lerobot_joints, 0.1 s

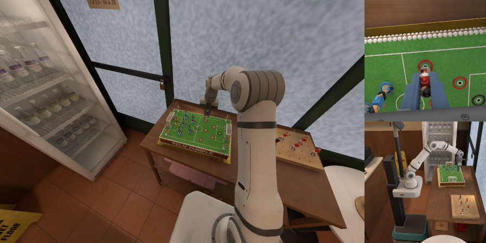R joints -25 38 84 0 58 19, 611 256 123, -1 0 -100, 10 -100 0, 12. Torso joints 527. Base. Camera -2 181 679, 64 26 -72, 38 -92 0
{"j1.pos": -24.8, "j2.pos": 37.8, "j3.pos": 84.2, "j4.pos": 0.4, "j5.pos": 58.2, "j6.pos": 19.0, "grip.pos": 11, "t1.pos": 526.9, "forward.pos": 0.0, "left.pos": 0.0, "turn_left.pos": 0.0}

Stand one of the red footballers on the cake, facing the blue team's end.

{"j1.pos": -24.8, "j2.pos": 38.5, "j3.pos": 84.8, "j4.pos": 0.4, "j5.pos": 56.8, "j6.pos": 18.9, "grip.pos": 9, "t1.pos": 526.9, "forward.pos": 0.0, "left.pos": 0.0, "turn_left.pos": 0.0}
